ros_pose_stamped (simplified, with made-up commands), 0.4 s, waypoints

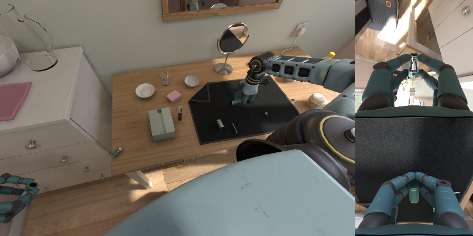R 341 -550 56, 0 0 -100, -94 35 0, 0, tips 19 -4 131, 19 9 130, -19 18 131, -19 -18 131. L 354 285 193, 14 -50 -85, 96 28 -1, 14, tips 19 15 130, 19 -15 130, -19 -17 130, -19 16 130. Base. Head -31 57. Camera 111 -37 621, 46 -28 -84, -52 -85 0
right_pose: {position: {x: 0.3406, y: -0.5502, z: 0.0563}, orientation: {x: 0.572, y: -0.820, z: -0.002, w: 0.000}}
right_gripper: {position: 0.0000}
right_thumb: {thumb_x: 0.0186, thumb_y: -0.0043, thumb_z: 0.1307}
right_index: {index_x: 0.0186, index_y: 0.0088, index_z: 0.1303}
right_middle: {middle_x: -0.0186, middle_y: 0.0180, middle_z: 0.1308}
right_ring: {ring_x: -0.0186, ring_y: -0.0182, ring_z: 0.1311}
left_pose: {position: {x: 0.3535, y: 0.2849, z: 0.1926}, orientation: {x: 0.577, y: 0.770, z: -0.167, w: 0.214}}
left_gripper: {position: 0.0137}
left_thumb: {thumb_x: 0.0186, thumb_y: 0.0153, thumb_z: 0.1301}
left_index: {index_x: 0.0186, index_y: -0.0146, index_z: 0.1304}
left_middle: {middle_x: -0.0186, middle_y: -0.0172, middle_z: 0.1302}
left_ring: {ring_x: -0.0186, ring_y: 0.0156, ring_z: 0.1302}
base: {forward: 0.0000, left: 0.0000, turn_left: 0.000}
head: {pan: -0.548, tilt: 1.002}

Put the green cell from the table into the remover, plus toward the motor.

right_pose: {position: {x: 0.3406, y: -0.5502, z: 0.0263}, orientation: {x: 0.575, y: -0.818, z: -0.001, w: 0.002}}
right_thumb: {thumb_x: 0.0186, thumb_y: -0.0013, thumb_z: 0.1295}
right_index: {index_x: 0.0186, index_y: 0.0054, index_z: 0.1298}
right_middle: {middle_x: -0.0186, middle_y: 0.0138, middle_z: 0.1298}
right_ring: {ring_x: -0.0186, ring_y: -0.0140, ring_z: 0.1300}
left_pose: {position: {x: 0.3533, y: 0.2841, z: 0.1924}, orientation: {x: 0.576, y: 0.769, z: -0.173, w: 0.219}}
left_gripper: {position: 0.0001}
left_thumb: {thumb_x: 0.0186, thumb_y: 0.0002, thumb_z: 0.1239}
left_index: {index_x: 0.0186, index_y: 0.0124, index_z: 0.1154}
left_middle: {middle_x: -0.0186, middle_y: 0.0110, middle_z: 0.1161}
left_ring: {ring_x: -0.0186, ring_y: -0.0163, ring_z: 0.1114}
base: {forward: -0.0001, left: 0.0004, turn_left: 0.000}
